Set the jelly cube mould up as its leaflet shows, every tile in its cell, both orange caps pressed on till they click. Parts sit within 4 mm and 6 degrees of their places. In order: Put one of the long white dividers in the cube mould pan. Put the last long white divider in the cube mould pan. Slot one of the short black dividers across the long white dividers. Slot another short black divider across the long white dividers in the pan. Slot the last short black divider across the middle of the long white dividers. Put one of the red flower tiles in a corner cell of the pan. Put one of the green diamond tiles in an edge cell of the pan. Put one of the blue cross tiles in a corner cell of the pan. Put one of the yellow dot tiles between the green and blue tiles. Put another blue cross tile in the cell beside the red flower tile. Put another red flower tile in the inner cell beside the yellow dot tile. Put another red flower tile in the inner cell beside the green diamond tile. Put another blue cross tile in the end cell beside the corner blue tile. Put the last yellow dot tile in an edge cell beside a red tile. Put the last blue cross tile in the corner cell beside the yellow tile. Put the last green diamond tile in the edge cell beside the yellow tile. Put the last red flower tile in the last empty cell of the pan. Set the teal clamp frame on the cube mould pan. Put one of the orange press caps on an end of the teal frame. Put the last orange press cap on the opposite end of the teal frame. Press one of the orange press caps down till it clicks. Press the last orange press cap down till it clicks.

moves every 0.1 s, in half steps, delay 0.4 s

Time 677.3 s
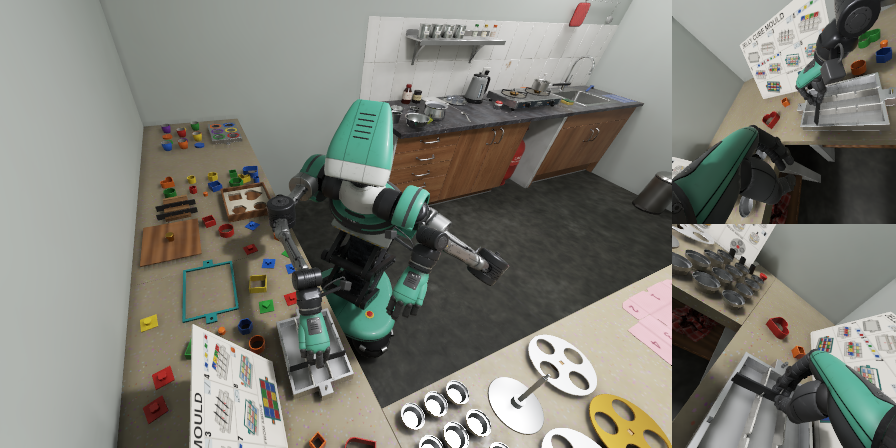C539 R498697351504599489524488404000t514540624i524551625m506554625r490543556l478541551e460660459 L549672374500600500551500586011t515466624i524440626m506440626r490460566l479461560e629670417

R502518500
R502524500
R502524500t503514495i498494497m500493496
R502514500t501505499i499498499m500498499
Rt500499500i500501500m500501500
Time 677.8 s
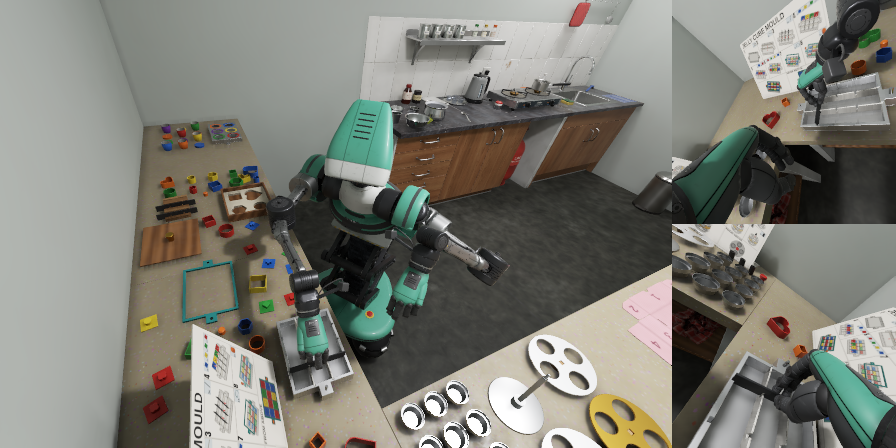C539 R498699351506599490523488403000t514539624i524551625m506553625r490543556l478541551e460661459 L549672374500600500551500586011t515466624i524440626m506440626r490460566l479461560e629670417

Rt500499500i500501500m500501500
Rt501498500i500502500m500502500
Rt501498500i500502500m500502500
Rt501495500i500507500m500505500r500499501l500499501
Rt500496500r500497503l500499504
